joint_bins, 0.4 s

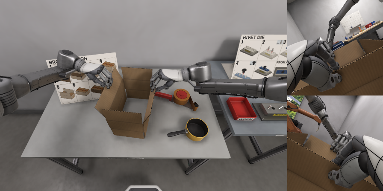R joints 58 52 -89 87 -1 38 69, 589 -53 1056, -9 59 -81, 13 81 57, 0, tips 17 42 133, 24 56 136, 6 55 135, -11 55 129. L joints 56 46 -78 51 -19 85 71, 613 184 1055, -27 -53 -80, 14 80 -58, 0, tips 18 -45 133, 25 -58 135, 4 -59 135, -11 -59 132. Torso joints 897. Base. Head 0 52. Camera 133 0 1589, 62 0 -79, 0 -100 0

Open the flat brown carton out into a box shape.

125 124 128 122 128 130 125 0 129 98 143 132 149 139 128 141 135 128 137 133 126 124 127 121 128 129 125 0 128 128 128 128 128 128 127 129 128 128 129 128 128 128 128 128 128 128
